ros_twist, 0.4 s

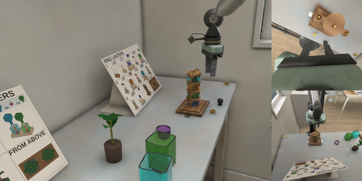R 389 24 193, 0 0 -100, 53 -85 1, 45. Base. Camera 211 1046 489, 45 -83 -34, -89 -46 -6

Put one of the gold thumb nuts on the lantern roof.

twist: {linear: {x: -0.044, y: 0.008, z: -0.222}, angular: {x: 0.00, y: 0.00, z: -0.21}}
gripper: {position: 0.045}
cmd_vel: {linear: {x: 0.000, y: 0.000}, angular: {z: 0.000}}
